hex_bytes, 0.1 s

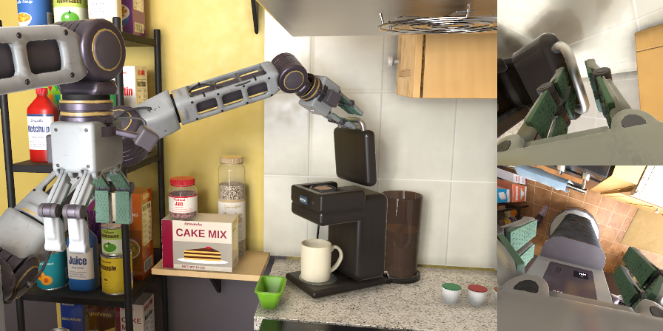R -199 192 621, 0 100 0, -18 0 -98, 112. L 257 84 1300, 72 47 51, 44 -88 19, 27. Camera 532, 0 16 99, 100 0 0

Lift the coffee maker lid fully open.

8008008008008008000027FD7F37FE800800800C2B
